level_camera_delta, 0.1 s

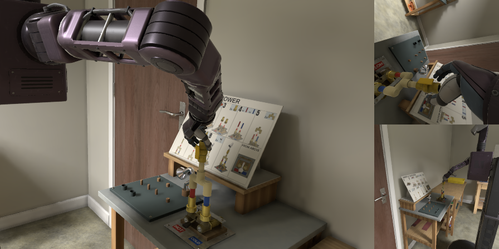R 54 250 826, 44 82 37, -64 -1 77, 42, tips 13 12 104, 20 66 105, 6 67 105, -8 34 55, -18 32 49. Base. Camera 513, 1 23 97, 100 -6 0

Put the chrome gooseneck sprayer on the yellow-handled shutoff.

R496474497500500500501t499500500i500500500m500500500r500500500l500500501
